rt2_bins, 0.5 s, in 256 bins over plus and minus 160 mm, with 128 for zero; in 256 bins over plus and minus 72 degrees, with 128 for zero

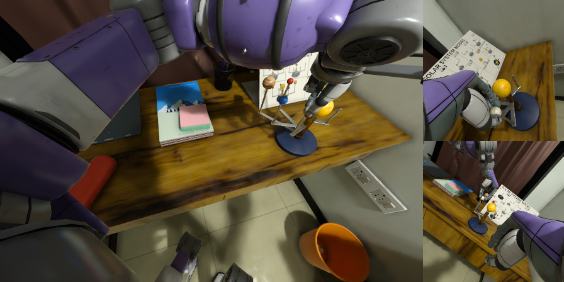R 400 -339 202, 17 20 -97, 62 74 26, 14, tips 15 32 125, 21 61 126, 4 61 126, -12 62 122. L 522 -38 184, 4 -1 -100, -100 5 -4, 13, tips 14 -31 124, 24 -58 125, 6 -62 125, -10 -43 56. Base. Head 30 55. Camera 182 36 418, 50 29 -82, 50 -87 0

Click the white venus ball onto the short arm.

0 128 128 128 128 128 128 216 128 128 128 128 128 128 128 128 128 128 128 128 128 128 117 128 128 128 255 128 128 128 128 128 128 128 128 128 128 128 128 128 128 128 128 128
